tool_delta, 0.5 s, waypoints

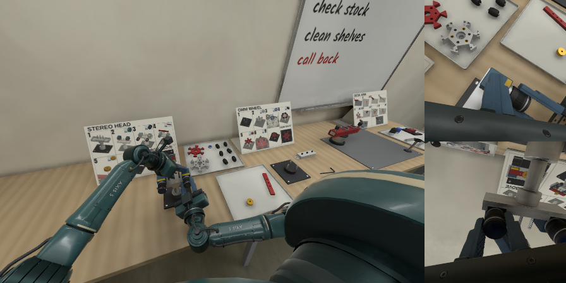R -101 467 382, -30 0 95, -88 40 -27, 30. L -122 435 428, 53 73 43, 63 0 -77, 0. Base. Camera 594, 0 56 83, 100 0 0

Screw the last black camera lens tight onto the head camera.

R500500500500500629494 L496500503500499500501 B500500500
